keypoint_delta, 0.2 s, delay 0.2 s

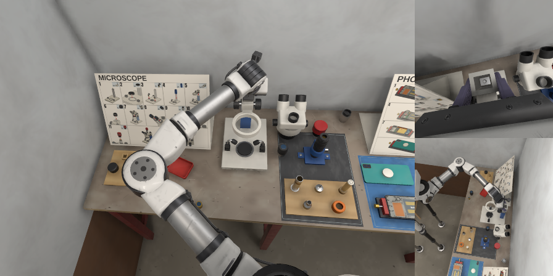R 80 704 611, 5 86 50, 99 0 -10, 47. Base. Camera 924, -7 85 52, 100 8 0

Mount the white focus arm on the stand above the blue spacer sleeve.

R500503500510501496490501498 B500500500
